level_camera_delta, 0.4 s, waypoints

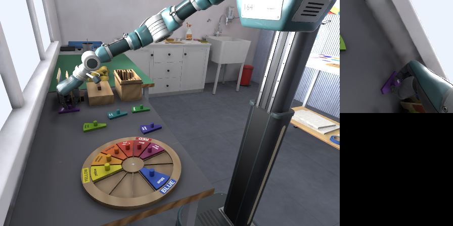R -417 398 788, -17 97 19, -77 0 -64, 5, tips 15 32 125, 16 60 126, 6 44 74, -10 41 66, -21 39 60. Base. Camera 425, 3 46 89, 100 -6 0

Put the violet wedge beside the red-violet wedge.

R500502502500500500495t500507498i501490497m500500499r500500498l500500498 B500499500
